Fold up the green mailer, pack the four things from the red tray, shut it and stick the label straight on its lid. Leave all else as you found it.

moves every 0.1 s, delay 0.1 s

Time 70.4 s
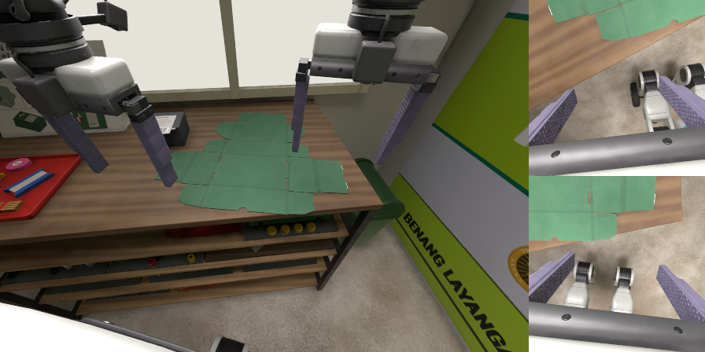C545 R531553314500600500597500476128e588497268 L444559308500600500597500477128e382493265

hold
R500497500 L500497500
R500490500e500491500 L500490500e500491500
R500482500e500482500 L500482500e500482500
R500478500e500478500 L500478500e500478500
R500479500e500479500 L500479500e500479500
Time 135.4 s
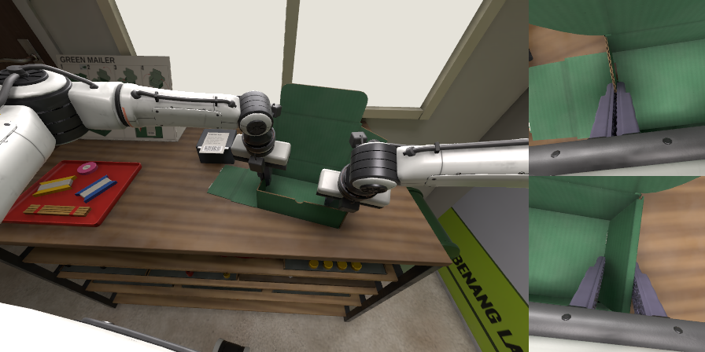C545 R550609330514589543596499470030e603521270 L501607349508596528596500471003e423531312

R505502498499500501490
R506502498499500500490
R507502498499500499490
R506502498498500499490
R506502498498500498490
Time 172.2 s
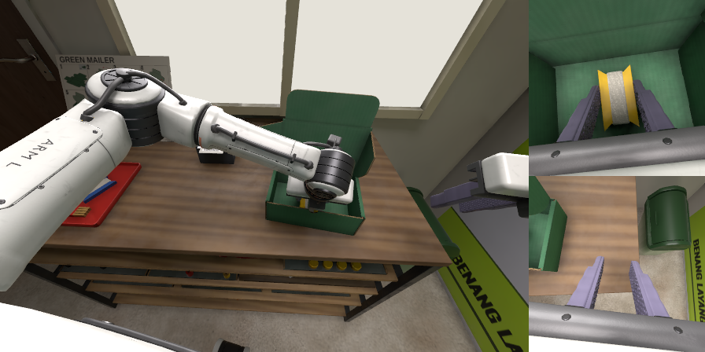C545 R591579307509590544598500479040e633523220 L532611335510586549598500480051e454532313

hold
hold
hold
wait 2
L498477498
L496455497
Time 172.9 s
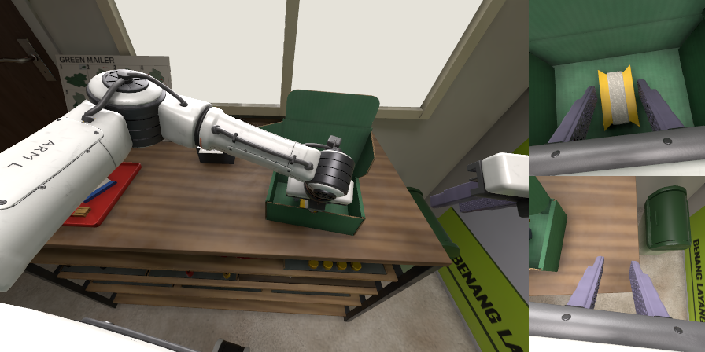C545 R591579307509590543598500479040e633523219 L531608335510586549598500480064e453530313

R500500500 L490450497e486469498
L482457498499501500504
L467469499497502501500
L453480501494503503500
L441489502493504503500
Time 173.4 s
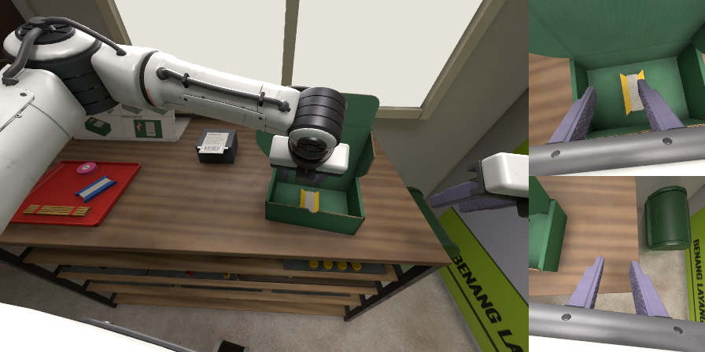C545 R591579307509590544598500479040e633523220 L517587334510589545597500477068e436518312

L434495503493505503500e434500489
L431498503493505504500e432500482
L431499503492504504500
L431502504493504503500
L431505505494504503500
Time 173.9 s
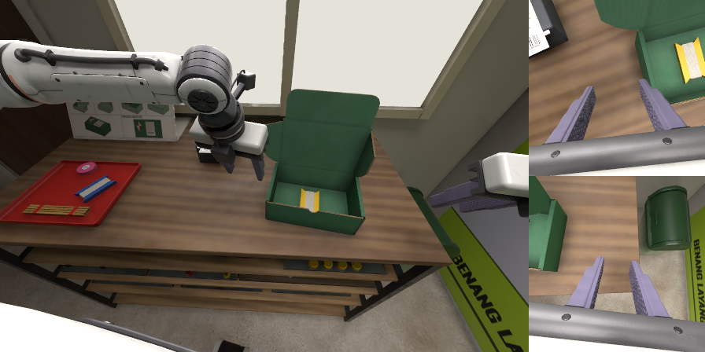C545 R591579307509590544598500479040e633523220 L481585336510594533595501468068e400521301

L431507505494503503500
L432508506494503503500e457511463
L431509507494503504500
L431509507494503504500
L431509506494503503500
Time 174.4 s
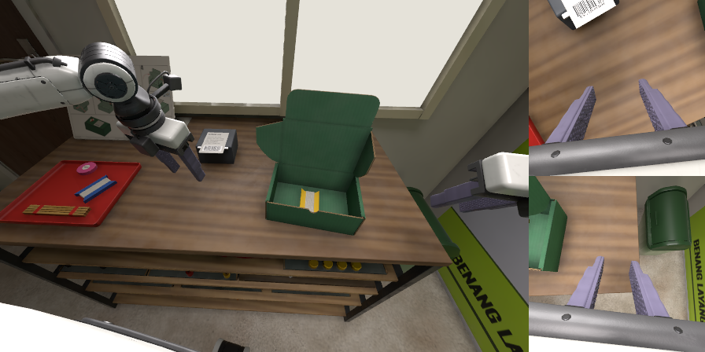C545 R591579307509590544598500479040e633523220 L443589339507597521592502462068e377528281

L432509506495504503500
L432509506495504503500
L432509507495503503500
L431508507495503503500
L432508507495504504500
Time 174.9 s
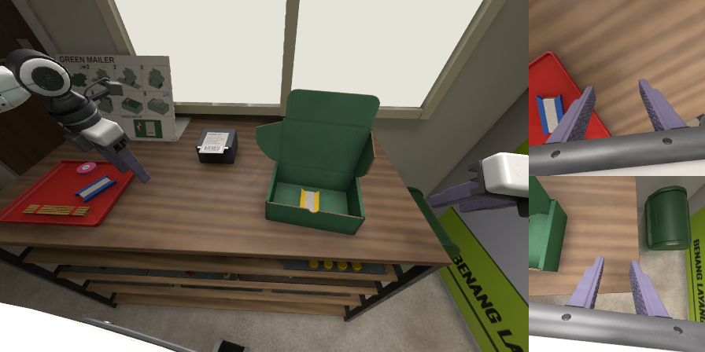C545 R591579307509590544598500479040e633523220 L405594342505599511589500455068e369534268

L433509506494504504500
L436511506495503503500
L446517507495503503500
Re500501500 L458521507496503504500e505497512
L477514505498502503500
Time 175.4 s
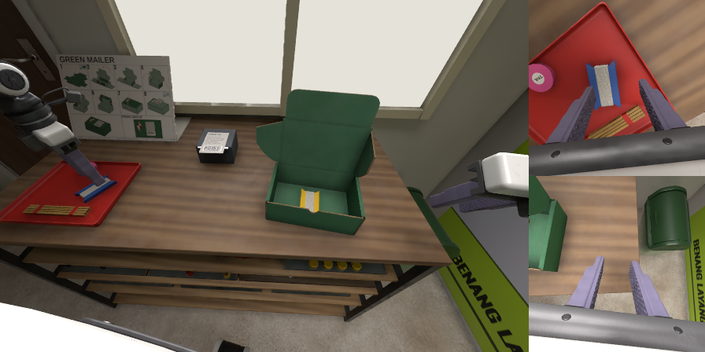C545 R591579307509589544598500479040e633523220 L374602345502600500586499449068e370534270

L492504503
hold
L501500501
L501501501
L500510501
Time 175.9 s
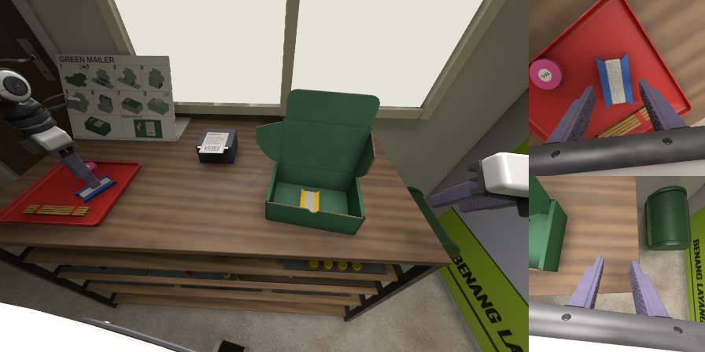C545 R591579307509590544598500479040e633524220 L372603345500600500586500449068e370534270

L500520501
L500522501
L500518501
L500510501
L500503500
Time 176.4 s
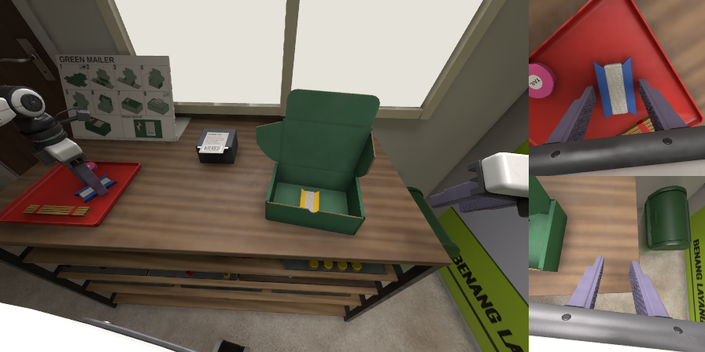C545 R591579307509590544598500479040e633524220 L372613346500600500586500449068e371535272

hold
L500500500500500500460
L500500500500500500460
L500500500500500500460
hold
hold
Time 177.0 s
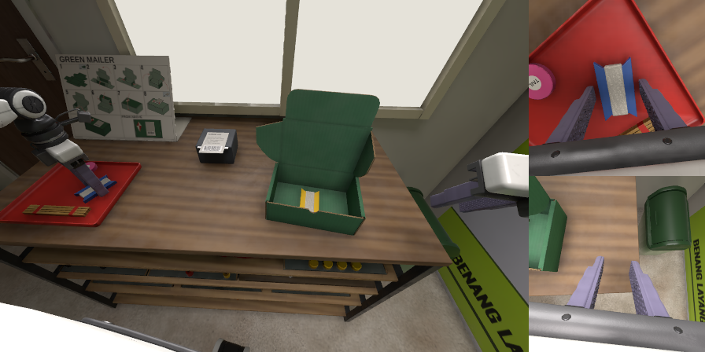C545 R591579307509590544598500479040e633524220 L372613346500600500586500449065e371535271

L500500500500500500460
L500500500500500500490
L500500500500500500490
L500500500500500500490
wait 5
L502483500
L507467499
L522467498500498500500
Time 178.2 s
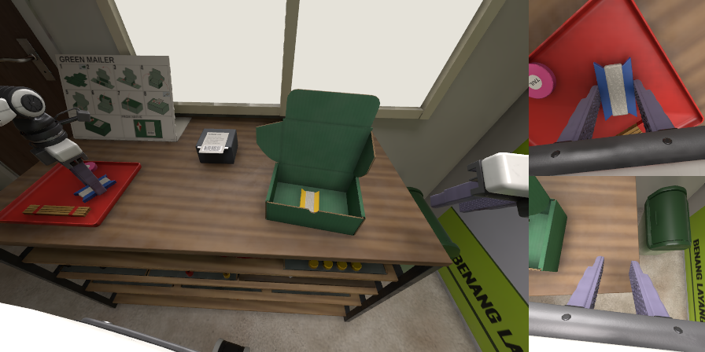C545 R591579307509590544598500479040e633524220 L373608346500600500586500449051e370534270

L539477497499497500500
L553484496499497500500
L561487495500497500500
L563488494500497499500e508492513
L563489495499496499500e511490518
